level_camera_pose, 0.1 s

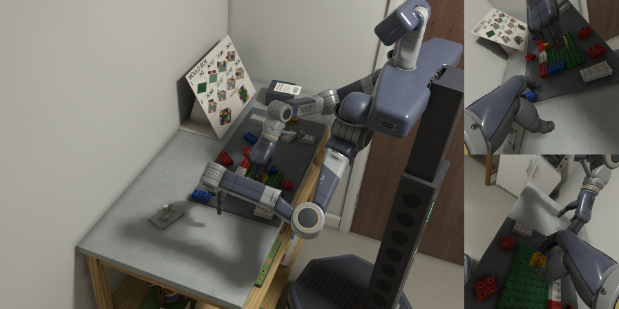R 140 1182 1388, 0 100 0, -56 0 -83, 26, tips 15 26 124, 24 67 126, 6 67 125, -10 43 55, -22 42 51. L -3 1190 1259, 0 100 -1, -8 -1 -100, 72, tips 14 -3 124, 24 -90 125, 6 -90 126, -10 -40 66, -21 -39 59. Base. Camera 1269, 2 62 79, 100 -3 0
R535796597500600500444500417026t500500500i500500500m500500500r500500500l500500500 L499797565500600499492499400072t500500500i500500500m500500500r500500500l500500500 B500500500

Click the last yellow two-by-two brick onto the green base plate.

R531797590500600500455499411011t502522493i499488497m500489496l500499501 Lr500500499
